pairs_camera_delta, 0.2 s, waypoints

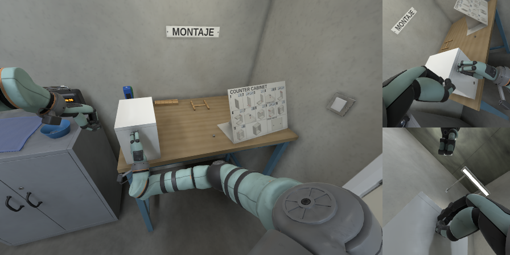R -226 31 604, -28 -62 73, 14 -78 -61, 7, tips 13 28 104, 21 47 105, 5 49 105. L -306 12 463, -2 78 62, -36 58 -73, 0, tips 29 -54 86, 18 -35 53, 4 -34 54. Base. Head -35 35. Camera 582, 3 -79 -61

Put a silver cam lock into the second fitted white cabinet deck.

R: position x=+0 y=-2 z=+2 grip=-7 thumb thumb_x=+1 thumb_y=+5 thumb_z=-2 index index_x=-1 index_y=-4 index_z=-1 middle middle_x=+0 middle_y=-2 middle_z=-1 | L: position x=+0 y=+0 z=+0 rotation rx=+0.0 ry=+0.0 rz=+0.0 thumb thumb_x=+0 thumb_y=+0 thumb_z=-1 index index_x=+0 index_y=+0 index_z=+1 middle middle_x=+1 middle_y=+0 middle_z=-1 | base forward=+0 left=+0 turn_left=+0.0 | head pan=+0.1 tilt=+0.0
